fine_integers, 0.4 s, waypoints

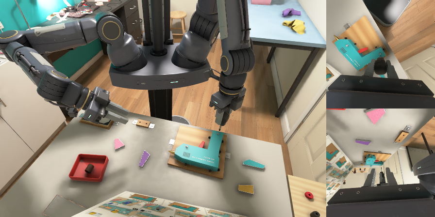R 412 -133 163, 0 78 -62, -100 0 0, 30. L 416 206 129, 2 2 -100, -52 85 1, 31. Base. Camera 850 -16 616, -72 2 -70, 6 100 -2
41221,-13342,16333,-16832,16879,8136,2956,41646,20586,12879,-8494,30035,212,3095,0,0,0

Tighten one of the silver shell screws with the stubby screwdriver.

41214,-13379,16320,-16823,16873,8151,2956,41634,20530,11338,-8437,30055,223,0,13,-15,6
